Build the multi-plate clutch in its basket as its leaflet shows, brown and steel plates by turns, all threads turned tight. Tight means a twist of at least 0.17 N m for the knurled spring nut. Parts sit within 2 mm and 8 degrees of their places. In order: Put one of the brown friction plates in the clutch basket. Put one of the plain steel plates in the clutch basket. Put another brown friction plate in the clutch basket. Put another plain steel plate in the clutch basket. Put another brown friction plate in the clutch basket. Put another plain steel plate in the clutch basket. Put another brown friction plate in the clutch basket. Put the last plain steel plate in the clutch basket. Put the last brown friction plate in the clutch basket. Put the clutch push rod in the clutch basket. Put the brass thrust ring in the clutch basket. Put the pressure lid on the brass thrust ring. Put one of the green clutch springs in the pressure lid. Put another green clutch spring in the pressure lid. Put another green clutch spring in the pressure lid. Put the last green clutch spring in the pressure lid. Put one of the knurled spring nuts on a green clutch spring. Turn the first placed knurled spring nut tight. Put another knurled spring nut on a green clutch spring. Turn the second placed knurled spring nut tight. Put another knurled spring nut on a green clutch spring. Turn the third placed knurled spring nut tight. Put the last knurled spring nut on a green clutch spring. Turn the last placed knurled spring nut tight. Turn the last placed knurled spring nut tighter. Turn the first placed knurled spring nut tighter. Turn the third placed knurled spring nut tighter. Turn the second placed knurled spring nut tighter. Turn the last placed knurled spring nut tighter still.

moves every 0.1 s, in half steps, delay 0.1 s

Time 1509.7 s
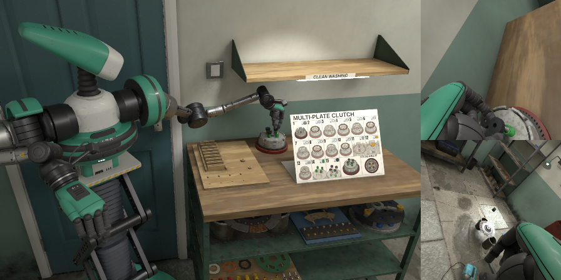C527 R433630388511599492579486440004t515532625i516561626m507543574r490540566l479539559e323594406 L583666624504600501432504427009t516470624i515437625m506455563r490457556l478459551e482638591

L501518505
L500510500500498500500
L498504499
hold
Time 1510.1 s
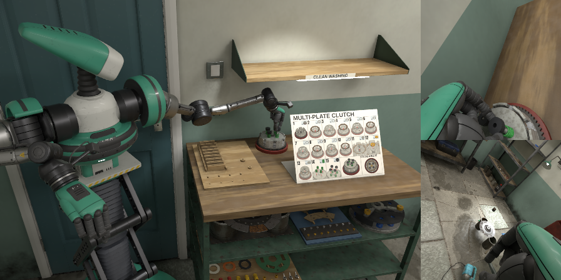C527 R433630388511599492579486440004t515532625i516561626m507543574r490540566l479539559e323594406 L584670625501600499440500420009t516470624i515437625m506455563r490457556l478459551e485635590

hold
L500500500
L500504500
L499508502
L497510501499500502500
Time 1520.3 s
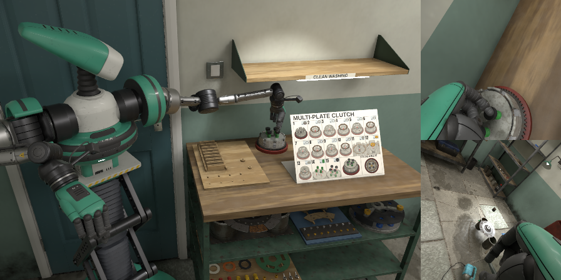C527 R433630388511599492579486440004t515532625i516561626m507543574r490540566l479539559e323594406 L583668617492598481463479409025t515481624i515426625m506456574r490460566l478461560e492623589

L478516505
L497516501
L511514504
L517506510
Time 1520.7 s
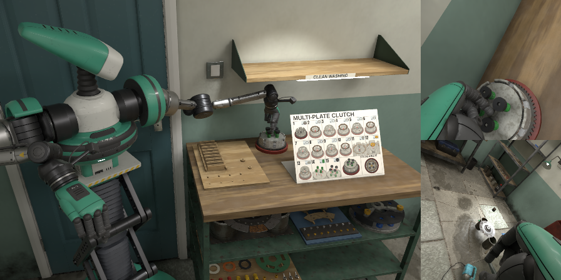C527 R432630388511599492579486440004t515532625i516561626m507543574r490540566l479539559e323594406 L577670620492598481463479409026t515481624i515425625m506456574r490460566l478461560e488628592

L519504511
L524504507i501496501
L525502501i501497501
L526500495
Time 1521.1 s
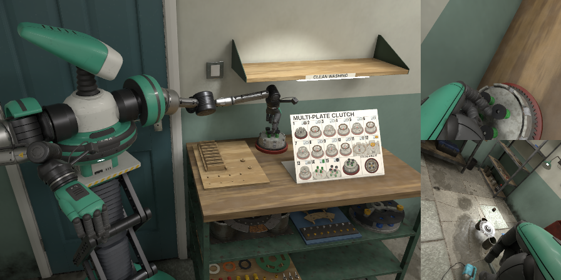C527 R432630388511599492579486440004t515532625i516561626m507543574r490540566l479539559e323594406 L579671622492598481464479409025t515481624i514426625m506457574r490460566l478461560e492624589

L522498490
L516498484i501504500
L512498479i501505500
L504498477i501507500
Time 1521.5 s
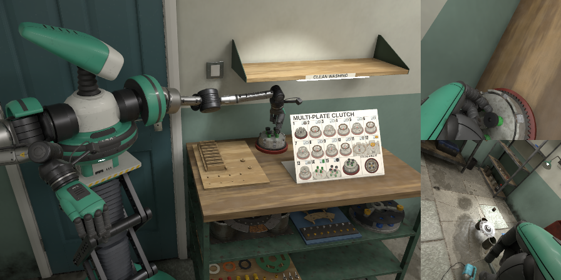C527 R433630388511599492579486440004t515532625i516561626m507543574r490540566l479539559e323594406 L585671620492598481464479409028t515481624i515420626m506456574r490460566l478461560e496620586

L502496478
L501490482i500508499
L502484489i500508499
L497480501i500502499
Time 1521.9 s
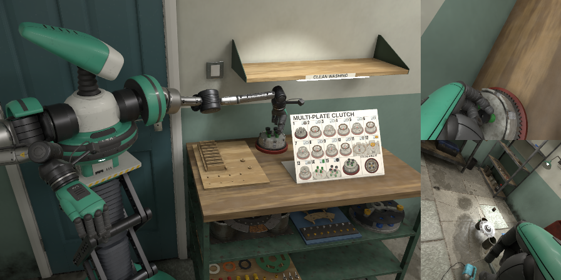C527 R433630388511599492579486440004t515532625i516561626m507543574r490540566l479539559e323594406 L586671616492598481463479409026t515481624i516425626m506456574r490460566l478461560e496620585

L487486506i499498500e488498521
L469494512i499497500
L454498519
L453498523
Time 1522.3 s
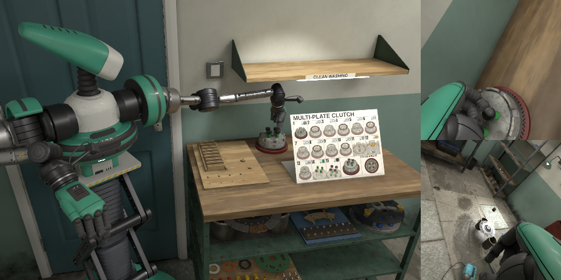C527 R433630388511599492579486440004t515532625i516561626m507543574r490540566l479539559e323594406 L583668617492598481463479409025t515481624i515426625m506456574r490460566l478461560e493621589

L471496513i500499500
hold
hold
hold
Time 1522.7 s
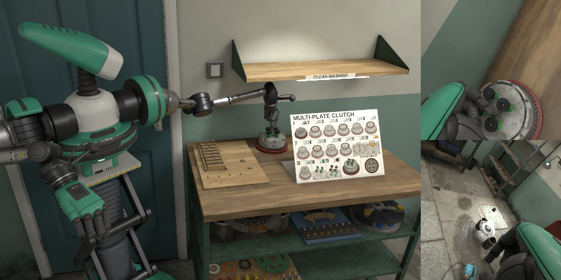C527 R432630388511599492579486440004t515532625i516561626m507543574r490540566l479539559e323594406 L576667620493598481463479409026t515481624i515425625m506456574r490460566l478461560e487627593

hold
L500508500
L503516499
L507520500
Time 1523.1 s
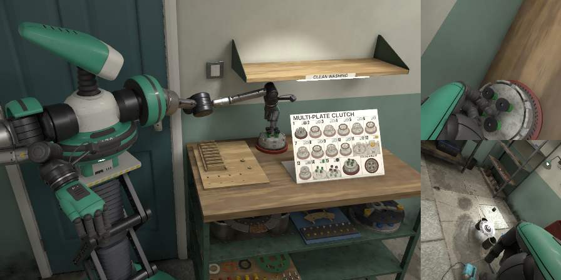C527 R433630388511599492579486440004t515532625i516561626m507543574r490540566l479539559e323594406 L577668620492598481463479409026t515481624i515425625m506456574r490460566l478461560e487627593

L512516503
L516508508
L518504513
L523502509i501499501
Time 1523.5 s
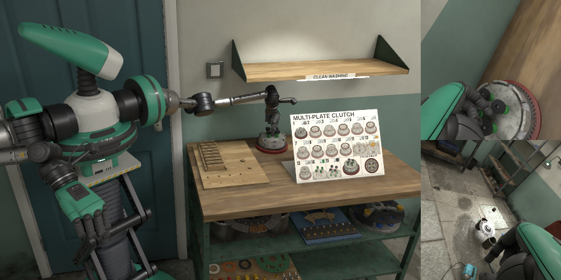C527 R432630388511599492579486440004t515532625i516561626m507543574r490540566l479539559e323594406 L578671621492598481464479409025t515481624i514426625m506456574r490460566l478461560e489626591

L524500503
L525500494
L522498490
L520496486i502504500
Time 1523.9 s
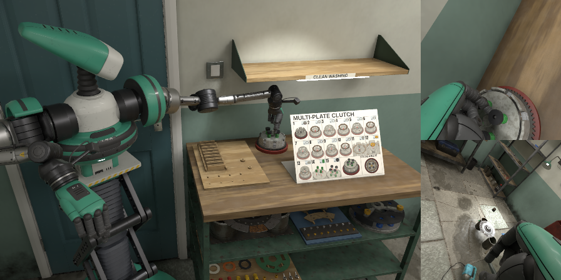C527 R433630388511599492579486440004t515532625i516561626m507543574r490540566l479539559e323594406 L582671622492598481464479409027t515481624i514422626m506456574r490460566l478461560e494620588

L515498483i502505499
L508498479i502506499
L500498477i500506499
L501492479
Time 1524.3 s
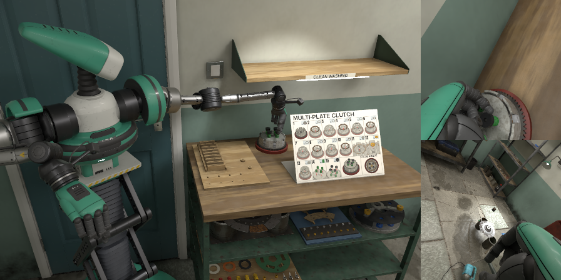C527 R433630388511599492579486440004t515532625i516561626m507543574r490540566l479539559e323594406 L586671619492598481463479409026t515481624i516424625m506456574r490460566l478461560e497618585

L503484488
L501480498i499499500e501484505
L491484507i499498500
L477490512
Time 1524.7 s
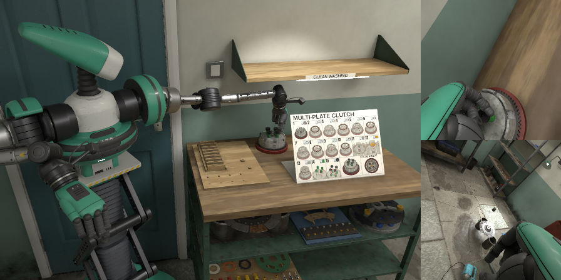C527 R433630388511599492579486440004t515532625i516561626m507543574r490540566l479539559e323594406 L586669616492598481463479409025t515481624i516427625m506456574r490460566l478461560e496618586

L465496516
L460502520
L467510513
L481516505
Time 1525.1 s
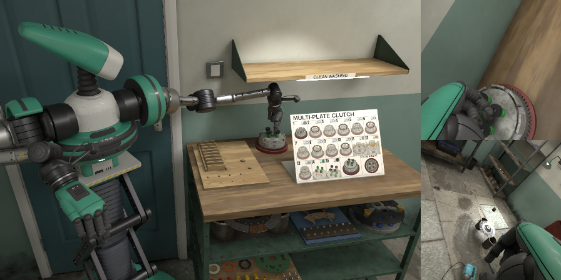C527 R433630388511599492579486440004t515532625i516561626m507543574r490540566l479539559e323594406 L580668619492598481463479409025t515481624i515425625m506456574r490460566l478461560e490623592

L499518502
L511514504
L515506509
L520502510i501499501
